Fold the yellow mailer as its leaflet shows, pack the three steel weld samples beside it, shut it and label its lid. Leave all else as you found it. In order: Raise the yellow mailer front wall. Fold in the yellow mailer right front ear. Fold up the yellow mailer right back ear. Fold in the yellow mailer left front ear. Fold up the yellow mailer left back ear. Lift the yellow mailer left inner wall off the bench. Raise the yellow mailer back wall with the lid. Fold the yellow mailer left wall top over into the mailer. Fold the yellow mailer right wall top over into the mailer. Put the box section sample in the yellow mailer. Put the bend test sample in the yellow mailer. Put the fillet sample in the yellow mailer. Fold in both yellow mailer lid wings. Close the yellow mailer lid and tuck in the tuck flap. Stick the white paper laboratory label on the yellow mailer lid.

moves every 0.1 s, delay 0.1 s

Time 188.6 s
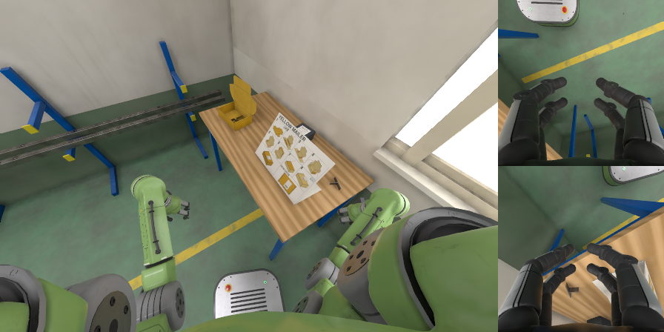C553 R607681310501599516400500508018t518483647i518517647m482517647r482483647e550630248 L422674312499600507401500488043t519530646i518471646m482470646r482530647e447629237 E493553

B476460526
B478464524
B480467522
B481470520
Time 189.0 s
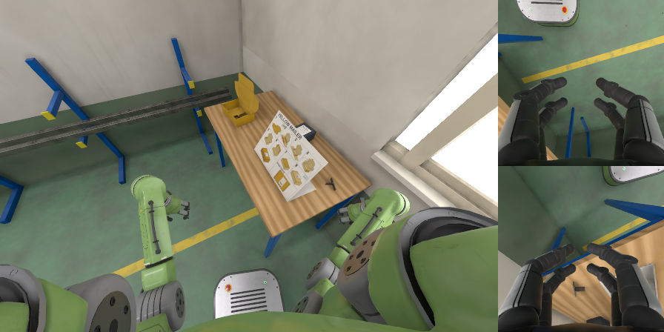C553 R607681310501599516400500508018t518483647i518517647m482517647r482483647e549630248 L422674312499600507401500488043t519530646i518471646m482470646r482530647e446629237 E493553

B483473518
B485476516
B487479513
B489483511
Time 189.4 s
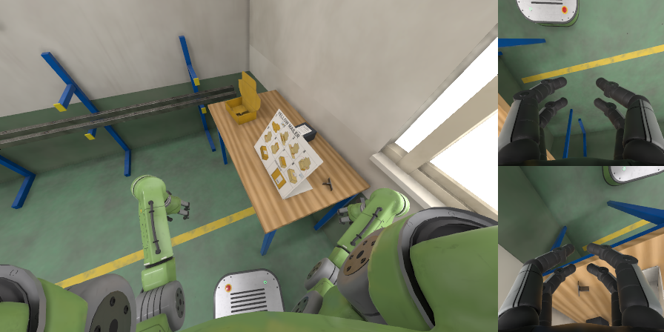C553 R607681310501599516400500508018t518483647i518517647m482517647r482483647e550630248 L422674312499600507401500488043t519530646i518471646m482470646r482530647e447629237 E493553

B492486509
B494490507
B496494505
hold
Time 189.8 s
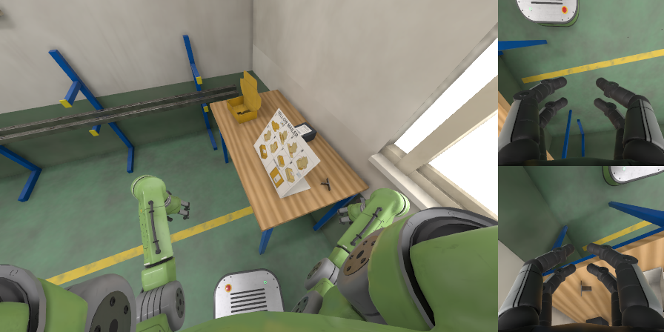C553 R606681309501599516400500508018t518483647i518517647m482517647r482483647e549630248 L422674312499600507401500488043t519530646i518471646m482470646r482530647e446629237 E493553

hold
hold
hold
hold
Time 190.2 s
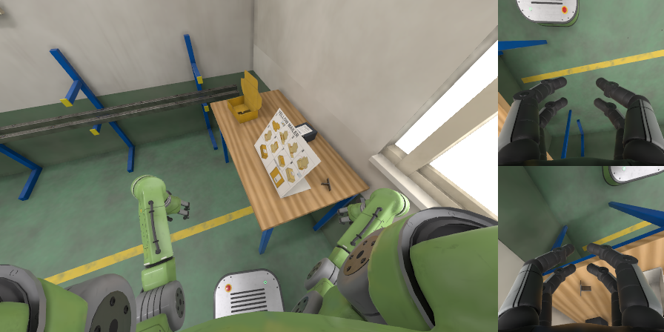C553 R607681309501599516400500508018t518483647i518517647m482517647r482483647e550630248 L423674312500600507401500488043t519530646i518471646m482470646r482530647e447629237 E493553

hold
R503501521498501502500
R505503544497501503500
R506501556501500500500
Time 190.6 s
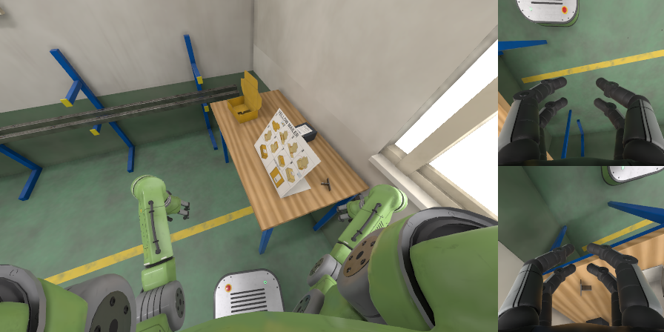C553 R608681319499599513400498509018t518483647i518517647m482517647r482483647e556629255 L423674312499600507401500488043t519530646i518471646m482470646r482530647e447629237 E493553

R505500555506500496500
R504498554509500493500
R504497553509500493500
R504496553504500497500
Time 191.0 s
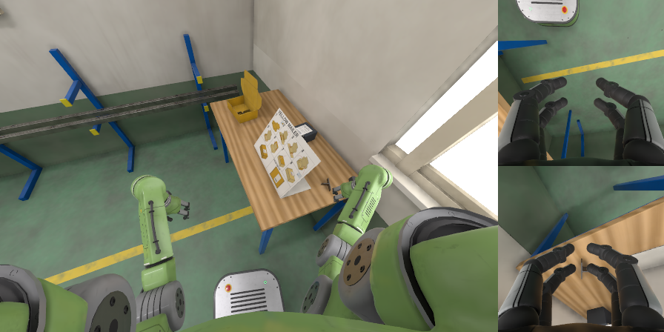C553 R610682341506597522400504509018t518483647i518517647m482517647r482483647e561629265 L423674312499600507401500488043t519530646i518471646m482470646r482530647e447629236 E493553

R505497554498501502500
R507497555495502504500
R507498552495502503500
R504497533497501502500
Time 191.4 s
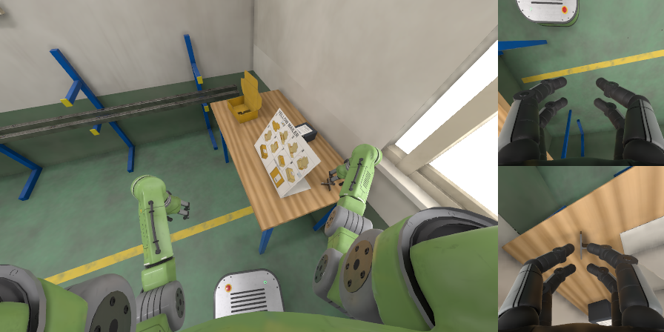C553 R613681364502599516401500511018t518483647i518517647m482517647r482483647e572619287 L423674312499600507401500488043t519530646i518471646m482470646r482530647e447629236 E493553

hold
hold
hold
hold
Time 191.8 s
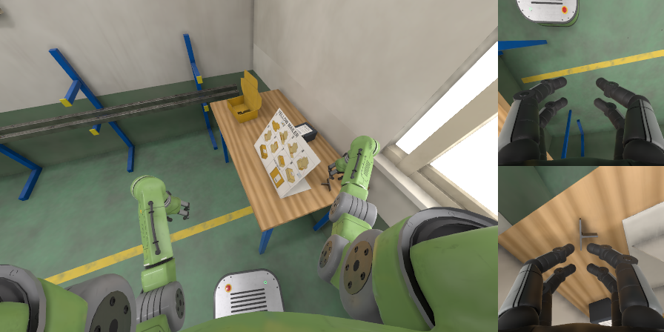C553 R613681366501599515401500511018t518483647i518517647m482517647r482483647e573617290 L423674312499600507401500488043t519530646i518471646m482470646r482530647e447628236 E493553

hold
R500500501
hold
hold
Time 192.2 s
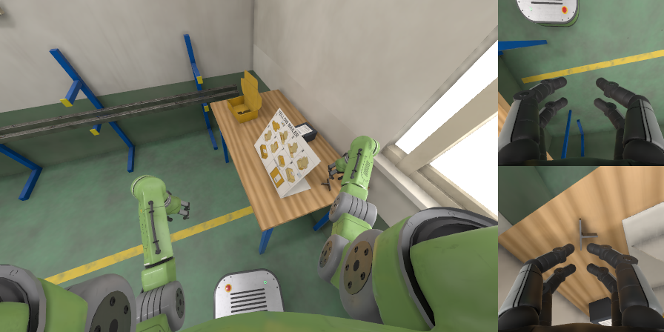C553 R613681367501599515401500511018t518483647i518517647m482517647r482483647e573617290 L423674312499600507401500488043t519530646i518471646m482470646r482530647e447628236 E493553

hold
hold
hold
hold
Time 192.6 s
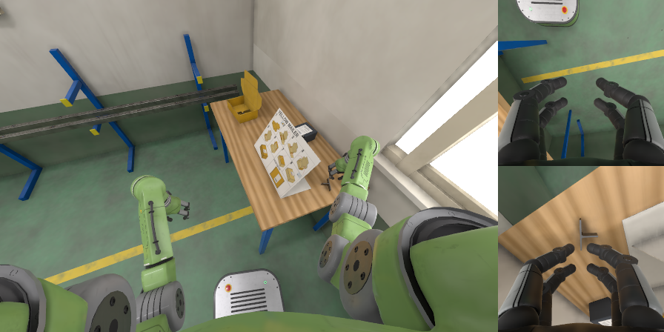C553 R613681367501599515401500511018t518483647i518517647m482517647r482483647e573617290 L423674312499600507401500488043t519530646i518471646m482470646r482530647e447629236 E493553

R499498499
hold
hold
hold
R499520498
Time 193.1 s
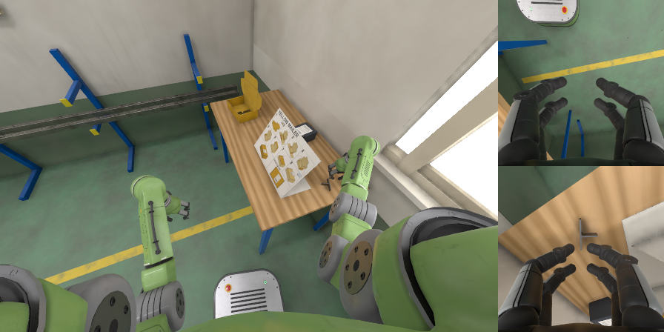C553 R613680367501599515401500511018t518483647i518517647m482517647r482483647e573617290 L423674312499600507401500488043t519530646i518471646m482470646r482530647e447629236 E493553

R499540498
R499544498500501499500
R500536499
R500530499501500499500
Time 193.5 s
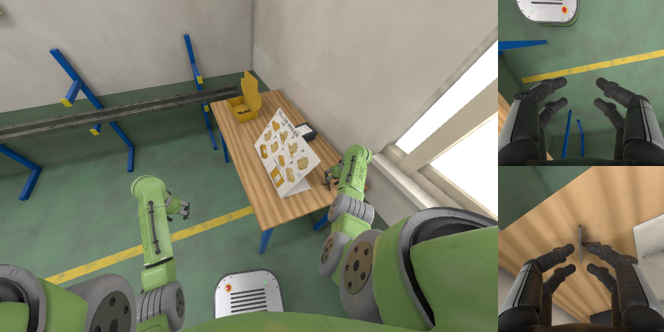C553 R613697366502599515401500512018t518483647i518517647m482517647r482483647e573621291 L423674312499600507401500488043t519530646i518471646m482470646r482530647e447629236 E493553

R500523498
R499512498
hold
hold
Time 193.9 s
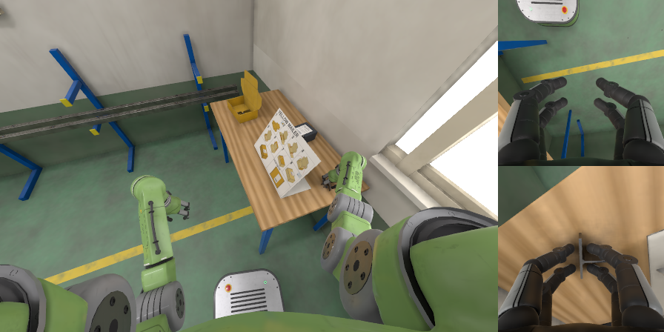C553 R613703366502599516401500511017t518483647i518517647m482517647r482483647e574622292 L423674312499600507401500488043t519530646i518471646m482470646r482530647e447629236 E493553

Rt500503500i500497500m500497500r500503500
Rt500505500i500495500m500495500r500505500
Rt500505500i500495500m500495500r500505500
Rt500505500i500495500m500495500r500505500
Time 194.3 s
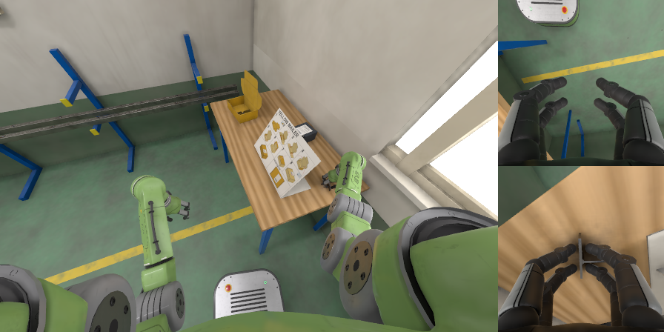C553 R613703366502599516401500511010t518488647i518513647m482513647r482487647e574622292 L423674312499600507401500488043t519530646i518471646m482470646r482530647e447629236 E493553

Rt500505500i500495500m500495500r500505500
Rt500505500i500495500m500495500r500505500
Rt500505500i500495500m500495500r500505500
Rt500501499i500498499m500498499r500502499
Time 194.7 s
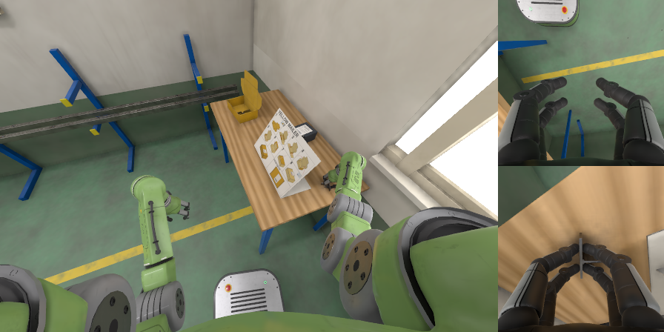C553 R613703367502599516401500511001t518492647i518509647m482509647r482491647e574622292 L423674312499600507401500488043t519530646i518471646m482470646r482530647e447629236 E493553

Rt500511494i500484492m500484492r500516492
Rt500520488i500470482m500471482r500529482
R500498499t500527483i500463474m500463474r500537474
R500487499
R499473499t500525484
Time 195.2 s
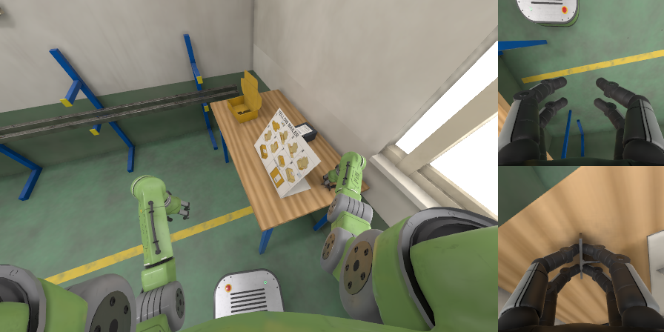C553 R613703366502599516401500511000t518494646i518507646m482507646r482493646e573622291 L423674312499600507401500488043t519530646i518471646m482470646r482530647e447628236 E493553

R499458499
R499451499
R499461499
R500478498
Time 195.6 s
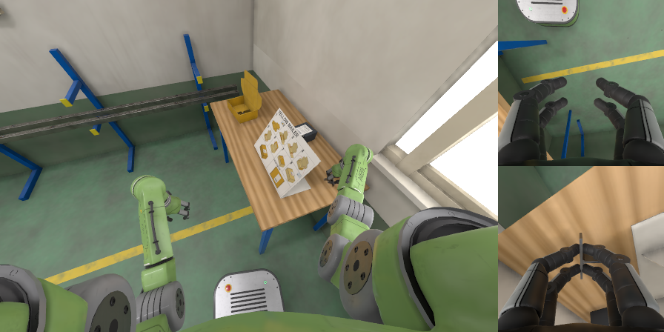C553 R613688366503599516401501511000t518494645i518507646m482507646r482494646e572620289 L423674312499600507401500488043t519530646i518471646m482470646r482530647e447628236 E493553

R501490496
R503495494
R504497490
R505496487
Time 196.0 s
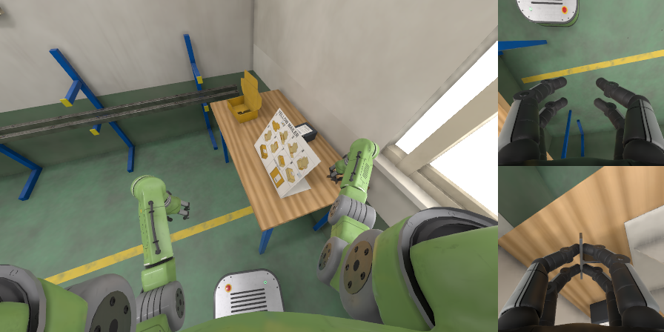C553 R614682365502599516401500511000t518494645i518507646m482507646r482494646e573619288 L423674312499600507401500488043t519530646i518471646m482470646r482530647e447628236 E493553

R506496484
R507497482
R508498479
R510498478
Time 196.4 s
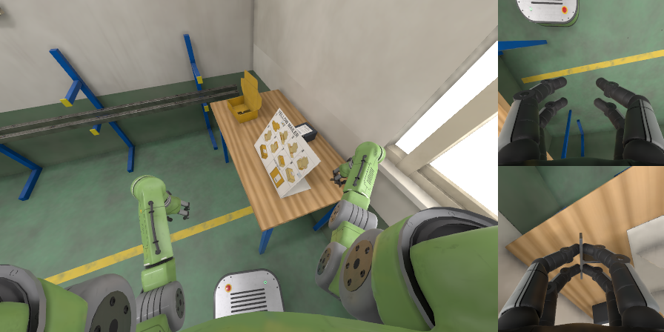C553 R617681358502599516401500511000t518494645i518507646m482507646r482494646e572621283 L423674312499600507401500488043t519530646i518471646m482470646r482530647e447628236 E493553

R512498475
R513498472
R514498469
R515498467
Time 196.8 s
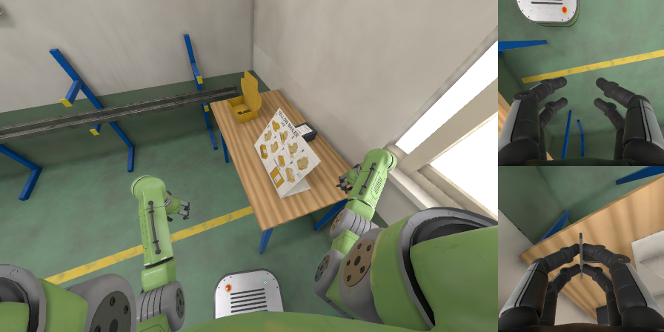C553 R622681347502599516401500511000t518494645i518507646m482507646r482494646e572623276 L423674312499600507401500488043t519530646i518471646m482470646r482530647e447629236 E493553

R516498465
R517499462
R518499460
R519499458
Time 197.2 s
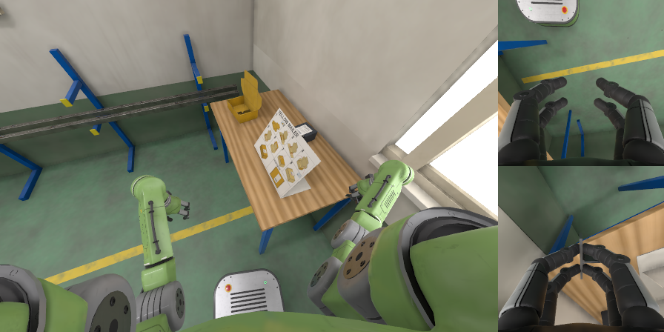C553 R629681333502599516401500511000t518494645i518507646m482507646r482494646e572625268 L423674312499600507401500488043t519530646i518471646m482470646r482530647e447629236 E493553

R521499455e502506483
R522499453e503506484
R523499451e504504484
R522499453
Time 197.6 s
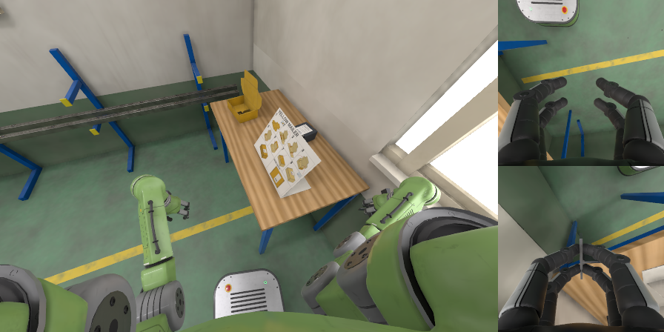C553 R638680314502599516401500511000t518494645i518507646m482507646r482494646e573626261 L423673312499600507401500488043t519530646i518471646m482470646r482530647e447628237 E493553

R514499469
hold
hold
R499499500
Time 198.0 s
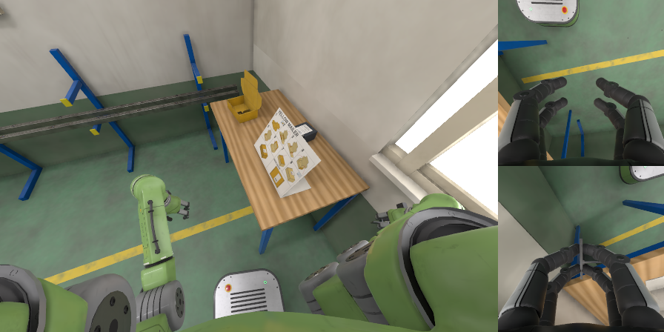C553 R643680304502599516401500511000t518494645i518507646m482507646r482494646e574626259 L423673312499600507401500488043t519530646i518471646m482470646r482530647e447628237 E493553

hold
hold
hold
hold
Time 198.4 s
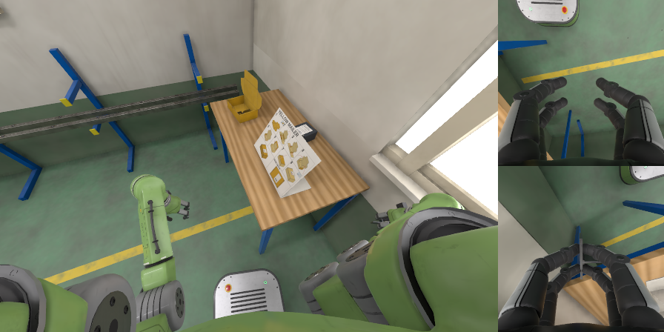C553 R643680304502599516401500511000t518494645i518507646m482507646r482494646e574626259 L423673312499600507401500488043t519530646i518471646m482470646r482530647e447628237 E493553

B502503498
B504507496
B507510493
B509513491
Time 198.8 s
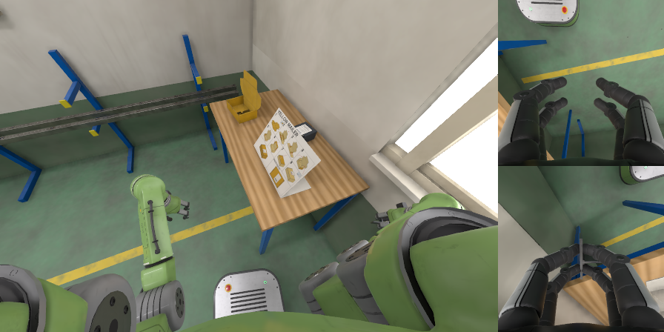C553 R643680304502599516401500511000t518494645i518507646m482507646r482494646e573626259 L422673312499600507401500488043t519530646i518471646m482470646r482530647e446628237 E493553

B511517489
B513521487
B516524485
B518527482
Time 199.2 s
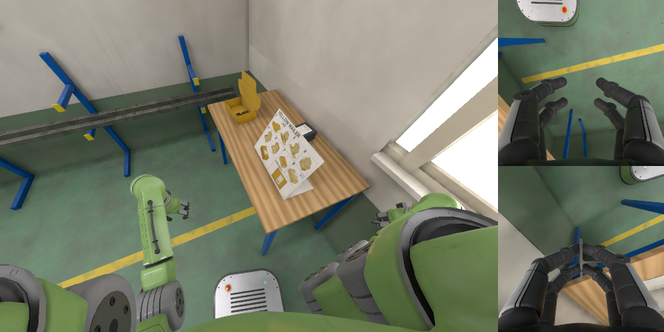C553 R643680304502599516401500511000t518494645i518507646m482507646r482494646e573626259 L422673312499600507401500488043t519530646i518471646m482470646r482530647e446628237 E493553

Rt500524485 B520530480
B521532478
B524535477
B526539475
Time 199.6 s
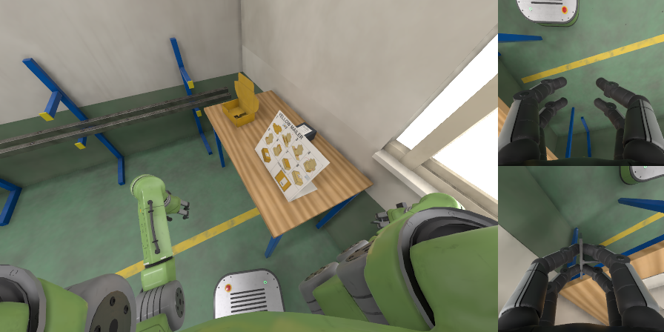C553 R643680304502599516401500511000t518494645i518507646m482507646r482494646e573626259 L422673312499600507401500488043t519530646i518471646m482470646r482530647e446628237 E493553

B528542473
B529544471
B531546469
B533548468
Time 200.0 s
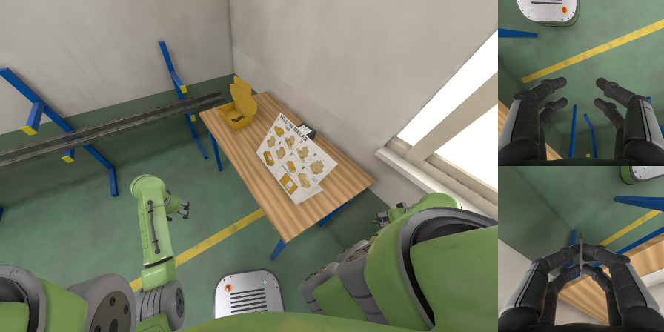C553 R643680304502599516401500511000t518494645i518507646m482507646r482494646e573626259 L422673312499600507401500488043t519530646i518471646m482470646r482530647e446628237 E493553

B535551466
B536553465
B538555463
B539556463
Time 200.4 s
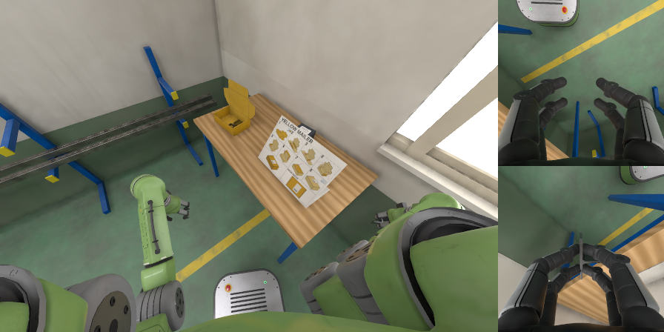C553 R643680304502599516401500511000t518494645i518507646m482507646r482494646e573626259 L422673312499600507401500488043t519530646i518471646m482470646r482530647e446628237 E493553

B540558461
B541560460
B542561459
B543562459
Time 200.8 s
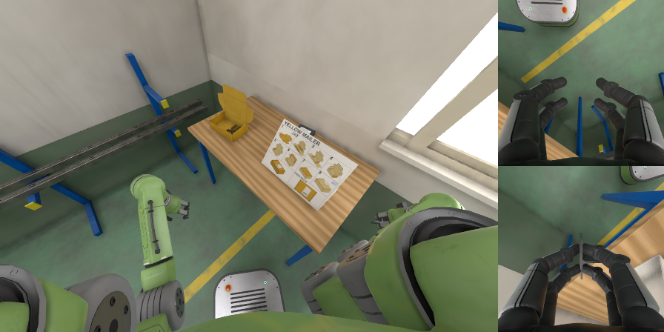C553 R643680304502599516401500511000t518494645i518507646m482507646r482494646e574626259 L422673312499600507401500488043t519530646i518471646m482470646r482530647e446628237 E493553

B543562459
B544564458
B544564457
B545565456
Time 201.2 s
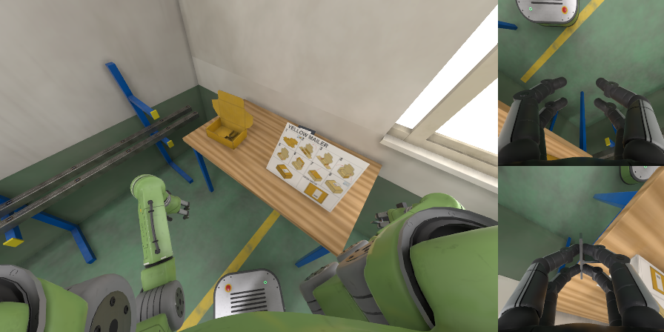C553 R643680304502599516401500511000t518494645i518507646m482507646r482494646e574626259 L423673312499600507401500488043t519530646i518471646m482470646r482530647e447628237 E493553

B545564457
B545564457
B545564457
B545565457
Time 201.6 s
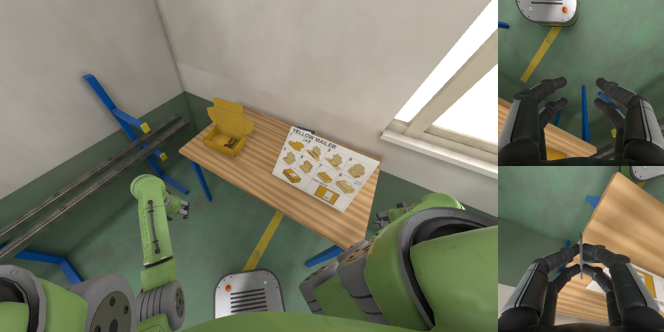C553 R643680304502599516401500511000t518494645i518507646m482507646r482494646e574626259 L423673312499600507401500488043t519530646i518471646m482470646r482530647e447628237 E493553

B545564457
B544563458
B543562458
B542561459
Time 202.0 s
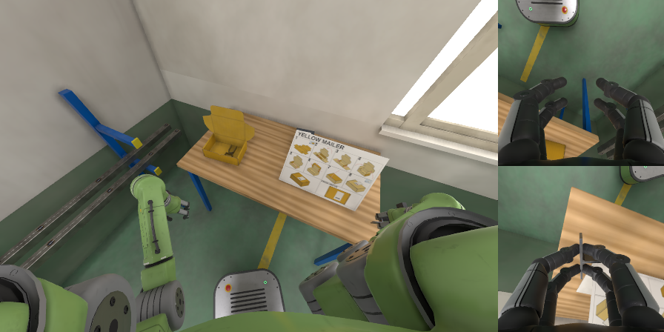C553 R643680304502599516401500511000t518494645i518507646m482507646r482494646e577626258 L423673312499600507401500488043t519530646i518471646m482470646r482530647e450628234 E493553

B541560460
B540559461
B540558462
B539555463
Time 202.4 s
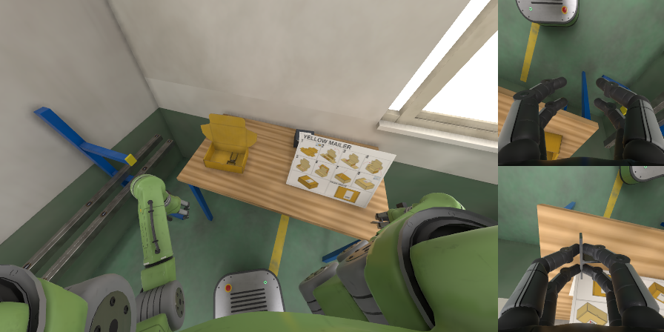C553 R643680304502599516401500511000t518494645i518507646m482507646r482494646e577626259 L423673312499600507401500488043t519530646i518471646m482470646r482530647e450628235 E493553

B537554464
B535552465
B534550467
B532547469
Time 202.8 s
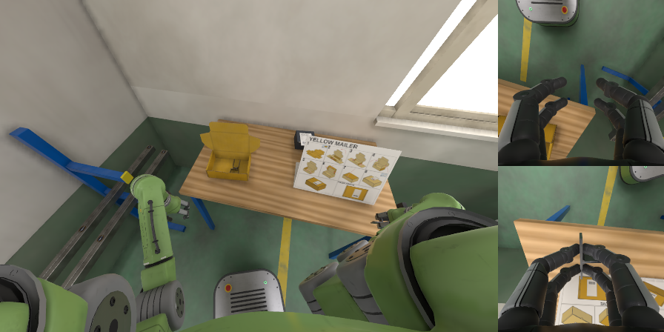C553 R644680304502599516401501511000t518494645i518507646m482507646r482494646e574626259 L423673312500600507401500488043t519530646i518471646m482470646r482530647e447628237 E493553

B530545470
B528542472
B527540474
B525537476
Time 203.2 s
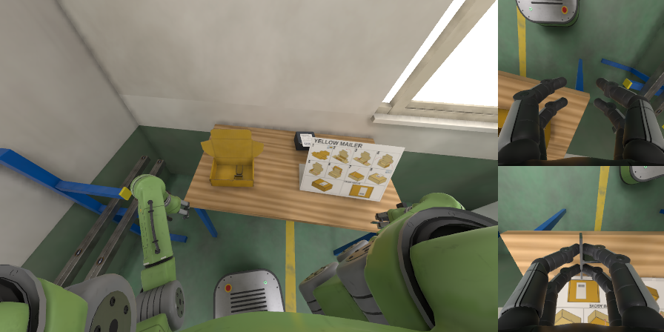C553 R643680304502599516401501511000t518494645i518507646m482507646r482494646e574626259 L423673312499600507401500488043t519530646i518471646m482470646r482530647e447628237 E493553

B523534477
B521531479
B519529481
B517525484
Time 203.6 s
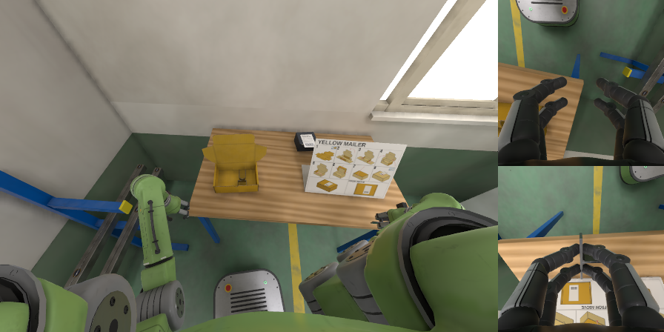C553 R643680304502599516401501511000t518494645i518507646m482507646r482494646e576626258 L423673312499600507401500488043t519530646i518471646m482470646r482530647e449628235 E493553

Rt500523486i500464474 B514522486
B512518488
B510515490
B508512492
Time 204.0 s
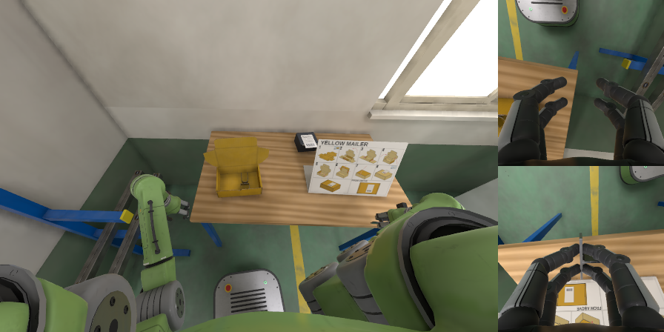C553 R644680304502599516401501511000t518494646i518507646m482507646r482494646e575626258 L423673312500600507401500488043t519530646i518471646m482470646r482530647e448628236 E493553

B505508494
B503504497
hold
hold
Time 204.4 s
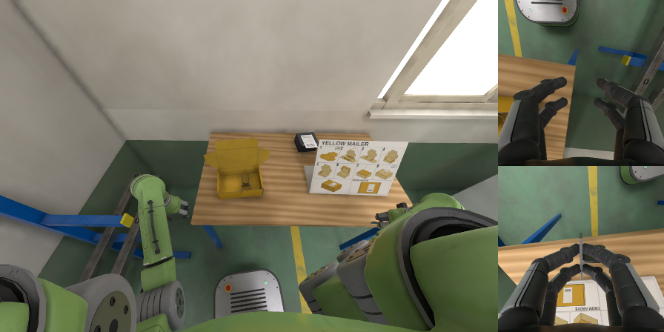C553 R644680304502599516401501511000t518494646i518507646m482507646r482494646e574626259 L423673312500600507401500488043t519530646i518471646m482470646r482530647e447628236 E493553

hold
hold
hold
R478498507495500503500 L504493518500513500500t500499500i500501500m500501500r500498500
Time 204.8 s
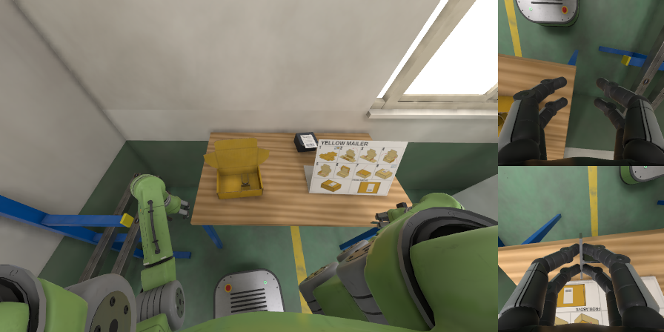C553 R643680304502599516401500511000t518494646i518507646m482507646r482494646e574626259 L422673312499600507401500488043t519530646i518471646m482470646r482530647e446628237 E493553

R458497514491500506500 L510486538501525499500t500496500i500504500m500504500r500495500
R449497519489500508500 L513482548501531499500
R449497519488500509500 L512482548501531499500i500505499m500505499r500495499
R449497519488500509500 L513481548501531500500t500490497i500515496m500515496r500485495
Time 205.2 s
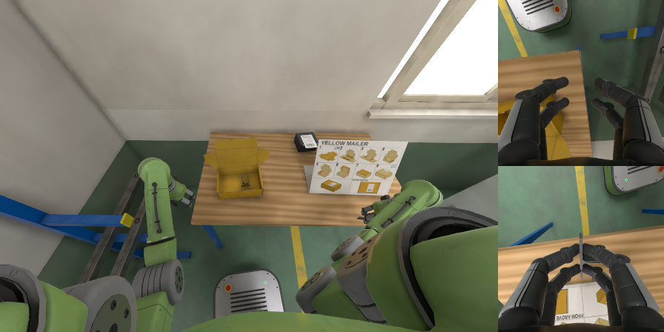C553 R625679311492600501401492512000t518494646i518507646m482507646r482494646e569623262 L428667330503600507404501528036t519526646i518474646m482474646r482525646e443625253 E493553

R450498518488500509500 L513481546501531500500t500499500i500502500m500502500r500497500
R450498517488500509500 L514481545502531499500t500494498i500508498m500508498r500492498
R449498517489500508500 L514482545502531499500t500504502i500493503m500493503r500508503
R448498517 L513482546502531499500i500494502
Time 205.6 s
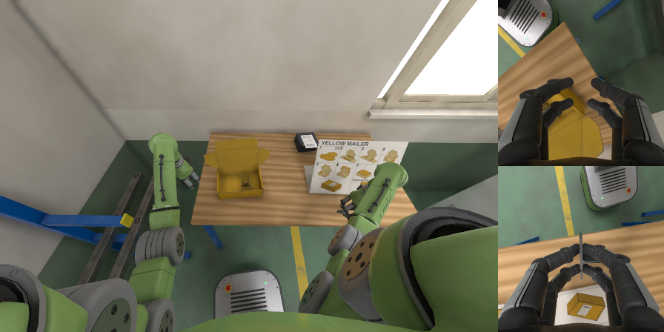C553 R603679318482597485402484514000t518494646i518507646m482507646r482494646e566617268 L434659350507600505426501567023t519521645i518482645m482481645r482518645e441618273 E493553

R448498517500499501500 L513482547502531499500m500494502r500507502
R447497517503499498500 L512481547502531499500
R447497517504499496500 L513481546502531499500i500499500m500499500
R448498516505499496500 L513481546502531499500
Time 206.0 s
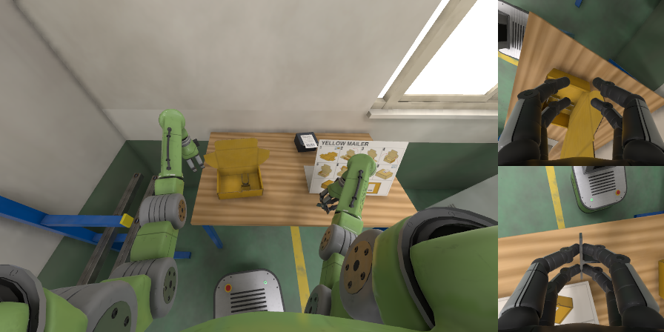C553 R582678325485598486402487513000t518494646i518507646m482507646r482494646e557617265 L440652369510599502463502593034t519525647i518475647m482475647r482525647e442607293 E493553

R448498516505499497500 L512483543502529500500
R448498517505499497500 L508488527502518500500
R449498517504499496500 L503495509
R448498516505499496500 L500500499502501500500
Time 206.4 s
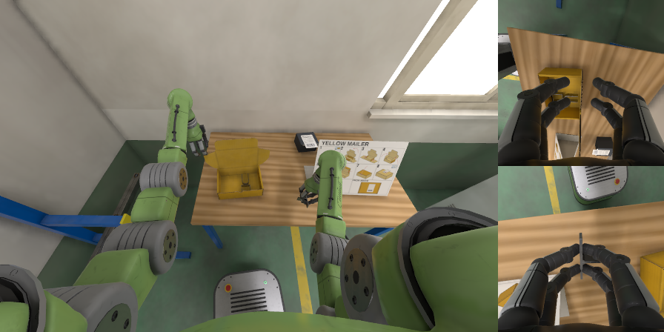C553 R561678332492599492401493510000t518494646i518507646m482507646r482494646e550618261 L444647381511599499489502599034t519525647i518475647m482475647r482525647e443596305 E493553

R448497516505499496500e489505504 Le500502499
R448498516505499496500
R448498518505499496500
R449499518505499497500
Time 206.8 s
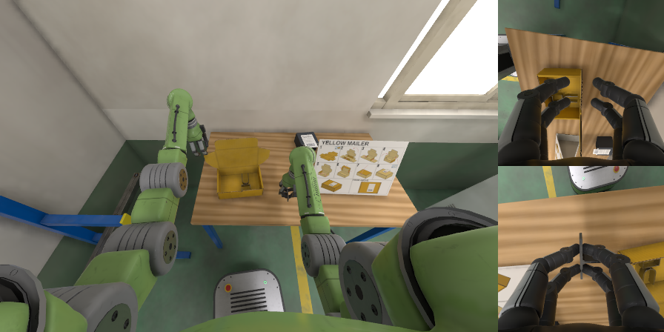C553 R540677341499600499400499509000t518494646i518507646m482507646r482494646e545619265 L444647382511599501490500599034t519525647i518475647m482475647r482525647e443596305 E493553

R449499517505498497500
R449499516505498497500
R449499516504498497500
R449498516504497499500
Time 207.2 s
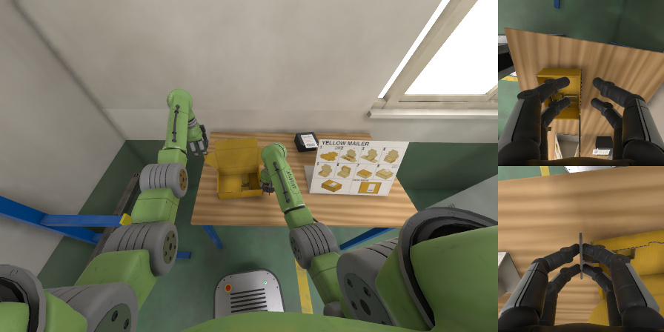C553 R519677348504600504400504506000t518494646i518507646m482507646r482494646e538618271 L444647382511599501490500599034t519525647i518475647m482475647r482525647e443596304 E493553

R450498516504495501500
R451499516504495502500
R451500517504495503500
R450500517504494503500
